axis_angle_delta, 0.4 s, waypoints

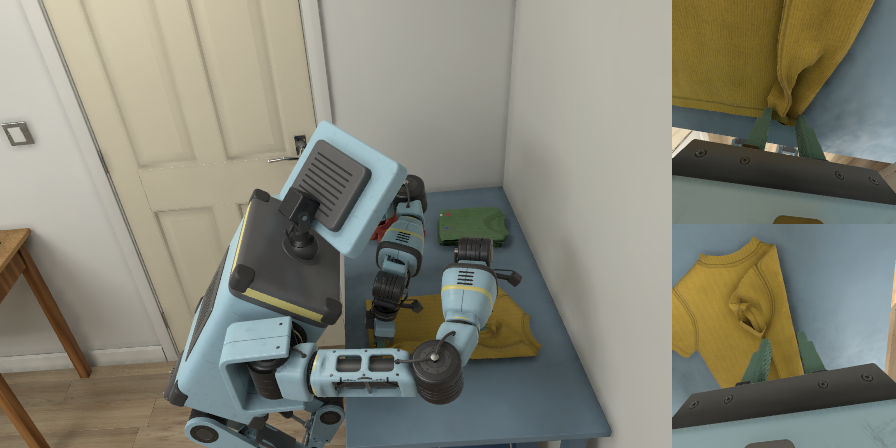R 546 -37 133, 8 -1 -100, -1 -100 1, 37. L 292 -11 31, -19 -1 -98, 0 -100 1, 33. Base. Camera 313 -1046 1157, -7 82 -57, 99 1 -11

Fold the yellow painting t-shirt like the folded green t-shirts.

left position: 0.0 0.0 0.0; rotation: 0.13 0.04 -0.99 0.2; gripper: 2.0
base: 0.0 0.0 0.0
